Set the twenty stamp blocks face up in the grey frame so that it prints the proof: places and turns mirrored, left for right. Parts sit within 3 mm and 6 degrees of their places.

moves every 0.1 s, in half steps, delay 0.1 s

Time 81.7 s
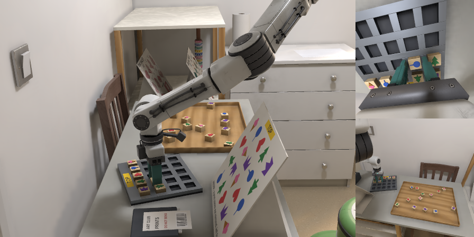C521 R479661534502600500528500404040e546560515

R502456504500490500500
R506440519500488500500
R514432542500486500500
R523432573500486500500e499458483
R529438596500486500500e490462491
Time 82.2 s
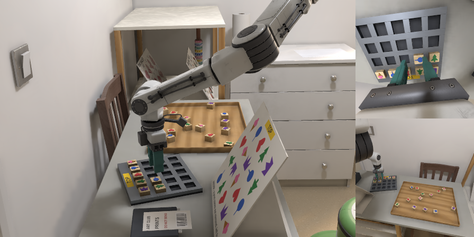C521 R481648540502600500538500408040e548552510

R536450611500486500500e480476504
R537458615500486500500e476484510
R536464617500486500500e466494522
R536468617500486500500e460500529
R537474619502486499500e455506537
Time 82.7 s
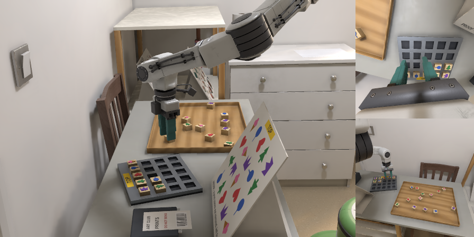C521 R490635570501600500550499413040e540548513

R536476617502488499500e452510545
R537480619500488500500e447514554
R537482619500486500500e444516562
R538484621500486500500e444522571
R537486619500486500500e444524581
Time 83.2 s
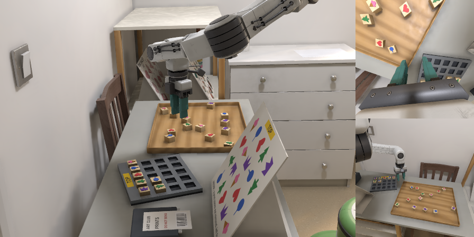C521 R500630602501600500560500420040e526551529

R538488621500486500500e447524589
R538490621500486500500e451524596
R536494622500486500500e456524603
R538500621500486500500e463526608
R538504621500486500500e471526613
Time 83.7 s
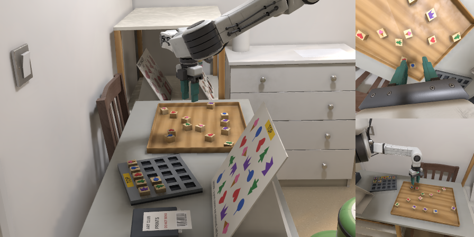C521 R510627634501600500570499428040e514558556

R538508621502486499500e479524616
R537512619501488502500e488522617
R537514619501488502500e496522620
R538518621500486500500e505520620
R537522619500486500500e513516619
